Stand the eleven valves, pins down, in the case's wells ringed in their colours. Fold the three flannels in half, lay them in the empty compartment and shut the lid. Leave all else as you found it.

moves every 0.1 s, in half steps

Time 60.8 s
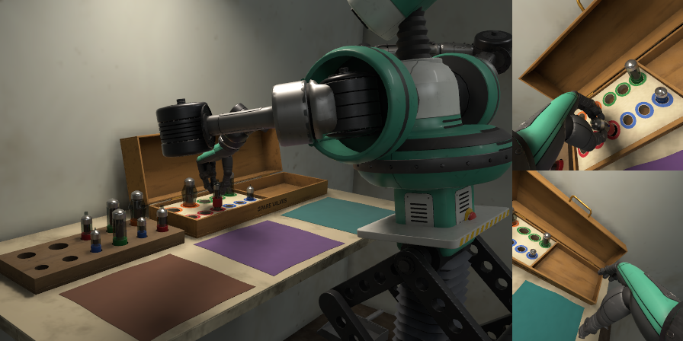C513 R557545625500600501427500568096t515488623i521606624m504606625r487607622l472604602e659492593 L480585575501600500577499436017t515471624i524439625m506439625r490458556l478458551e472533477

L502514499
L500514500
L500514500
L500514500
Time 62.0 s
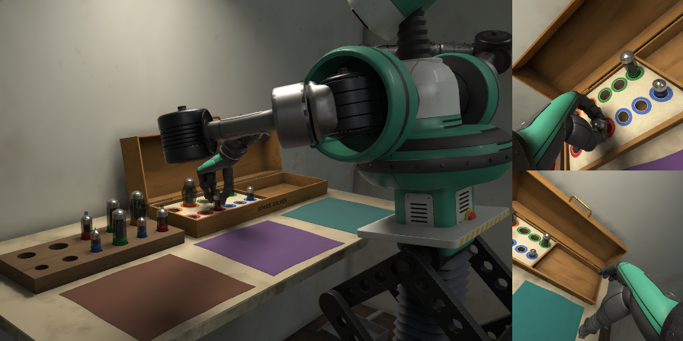C513 R557545625500600501427500568096t515488623i521606624m504606625r487607622l472604602e659492593 L480591575501600500577499436017t516471624i523439625m506439625r490458556l478458551e472536477

L500500500
hold
L500502500
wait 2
Lt501489497i499506498m500505498
Lt500496499i500502499m500502499
Lt500501500i500499500m500499500
Lt500501500i500499500
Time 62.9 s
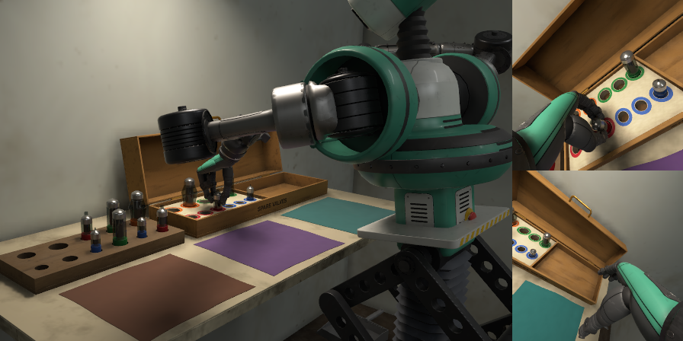C513 R557545625500600501427500568096t515488623i521606624m504606625r487607622l472604602e659492593 L480591575501600500577499436020t515473624i524438625m506438625r490458556l478458551e472536477

Lt500502500i500498500m500498500
Lt500502500i500498500m500497500
Lt500505500i500492500m500492500r500501501l500501501
Lt500507500i500490500m500490500r500503503l500501504
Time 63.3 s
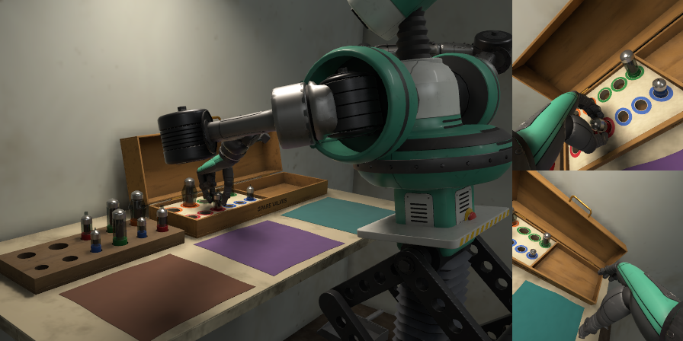C513 R557545625500600501427500568096t515488623i521606624m504606625r487607622l472604602e659492593 L480592575501600500577499436029t515477624i524433625m506432625r490458557l478459552e472536477

Lt500505500r500502506l500501503
Ll501501506
Li500498500r500500503
Lr500500502l501501504
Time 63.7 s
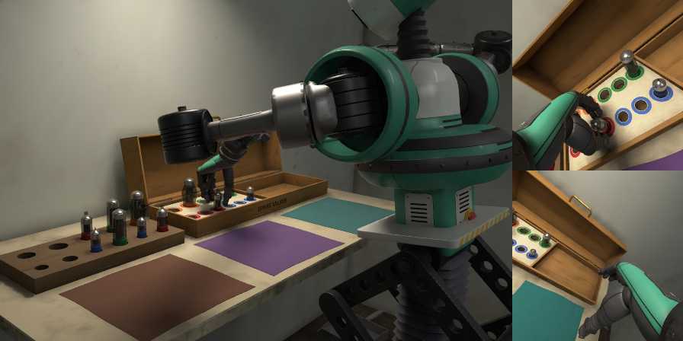C513 R557545625500600501427500568096t515488623i521606624m504606625r487607622l472604602e659492593 L480592575501600500577499436039t515480624i524426625m506427625r490460563l479461558e472536477

Lr500500502
Lr500500502
Lr500500502
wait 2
L500484500
L500466500e494480502
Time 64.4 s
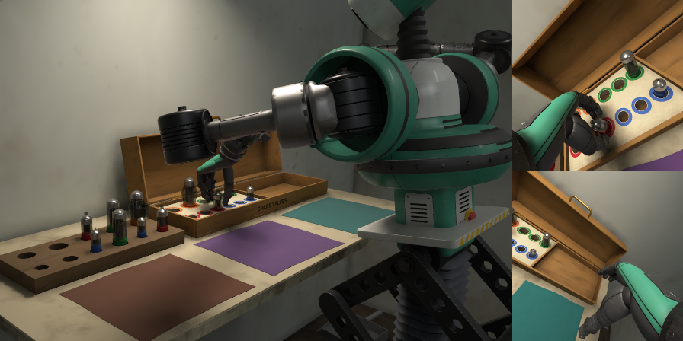C513 R557545625500600501427500568096t515488623i521606624m504606625r487607622l472604602e659492593 L480591575501600500577499436039t515480624i524426625m506427625r490460565l479461560e472536477

L500442500e494470500
L498426496e493468499
L487420484e490466482
L473434466
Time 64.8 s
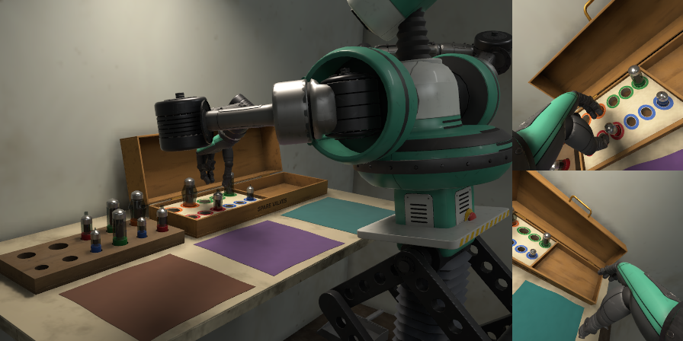C513 R557545625500600500427500568096t515488623i521606624m504606625r487607622l472604602e659493593 L479577573500600500577499436039t515480624i524426625m506427625r490460565l479461560e471530476

L454456441501500502500
L439484422
L430498412
L430500410e501488400
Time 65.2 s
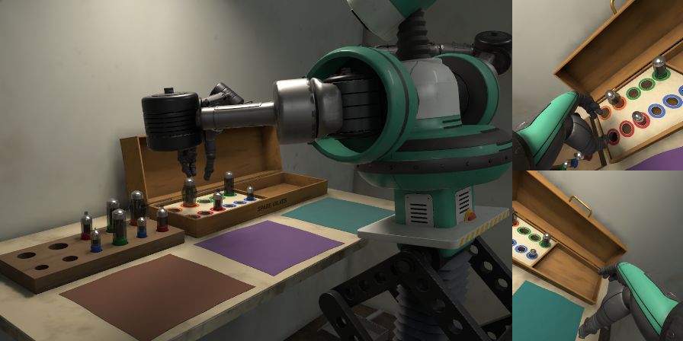C513 R557545625500600500427500568096t515488623i521606624m504606625r487607622l472604602e659493593 L467572559500600500577500436039t515480624i524426625m506427625r490460565l479461560e468527459

L430500412
L430500412
L430500410
L431500409
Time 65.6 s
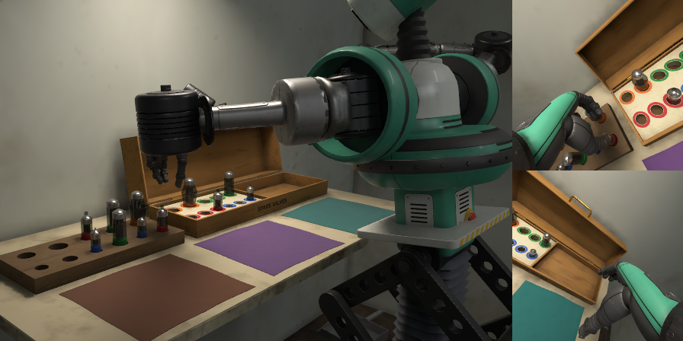C513 R557545625500600500427500568096t515488623i521606624m504606625r487607622l472604602e659493593 L452572541500600500577500436039t515480624i524426625m506427625r490460565l479461560e471525438

L432500411
L430498412498500501500
L430498412
L430500412
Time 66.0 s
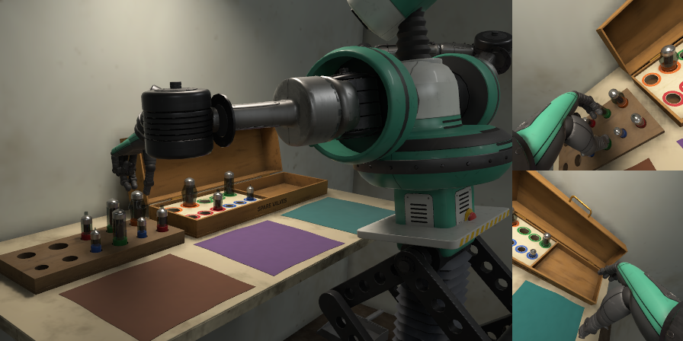C513 R557545625500600500427500568096t515488623i521606624m504606625r487607622l472604602e659492593 L438572522500600500577500436039t515480624i524426625m506427625r490460565l479461560e477523423

L430500412
L434504415
L447522431
L462542451
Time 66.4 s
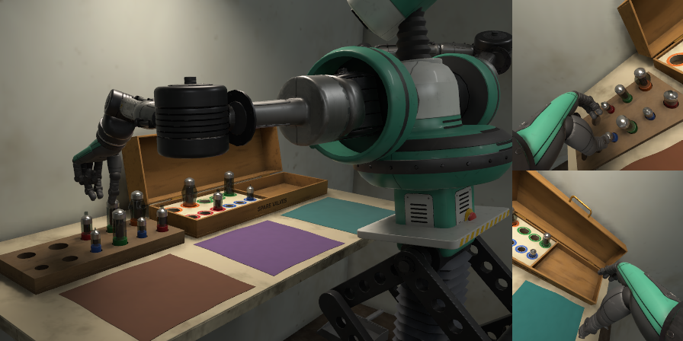C513 R557545625500600501427500568096t515488623i521606624m504606625r487607622l472604602e659492593 L424573506500600500577500436039t515480624i524426625m506427625r490460565l479461560e483521414

L480560474
L493566490
L501562497
L502554499
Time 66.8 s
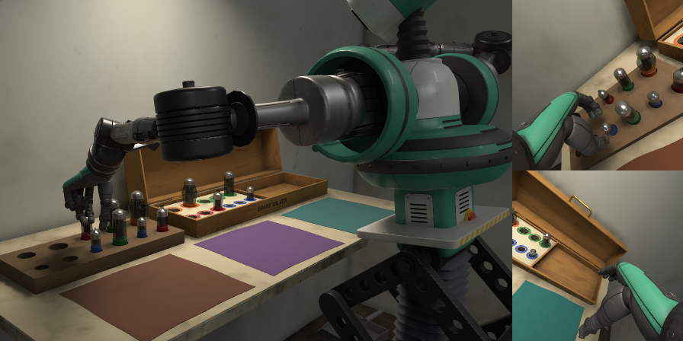C513 R557545625500600501427500568096t515488623i521606624m504606625r487607622l472604602e659492593 L421586502500600500577500436039t515480624i524426625m506427625r490460565l479461560e483523414

L500540500
L501528502
L503516501
L500504500500502500500
